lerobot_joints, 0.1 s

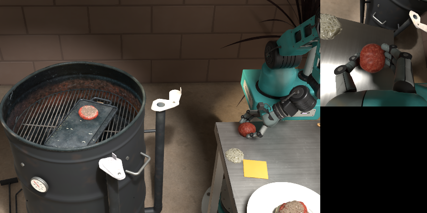R joints -7 38 143 47 11 169, 301 -186 930, -11 -73 -67, -95 -11 28, 50, tips 0 -34 121, 19 23 122, 0 31 123, -19 30 123. Camera 1424 -590 1939, -78 6 -62, 5 100 2
{"j1.pos": -6.7, "j2.pos": 37.5, "j3.pos": 143.0, "j4.pos": 46.6, "j5.pos": 10.7, "j6.pos": 168.7, "grip.pos": 47, "thumb_x.pos": 0.0, "thumb_y.pos": -33.9, "thumb_z.pos": 121.3, "index_x.pos": 19.3, "index_y.pos": 22.9, "index_z.pos": 122.3, "middle_x.pos": 0.0, "middle_y.pos": 30.6, "middle_z.pos": 122.9, "ring_x.pos": -19.3, "ring_y.pos": 29.6, "ring_z.pos": 122.9}

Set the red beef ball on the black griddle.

{"j1.pos": -5.6, "j2.pos": 35.9, "j3.pos": 142.8, "j4.pos": 46.9, "j5.pos": 11.2, "j6.pos": 166.6, "grip.pos": 32, "thumb_x.pos": 0.0, "thumb_y.pos": -26.9, "thumb_z.pos": 121.3, "index_x.pos": 19.3, "index_y.pos": 22.5, "index_z.pos": 122.1, "middle_x.pos": 0.0, "middle_y.pos": 23.6, "middle_z.pos": 122.9, "ring_x.pos": -19.3, "ring_y.pos": 23.6, "ring_z.pos": 122.9}
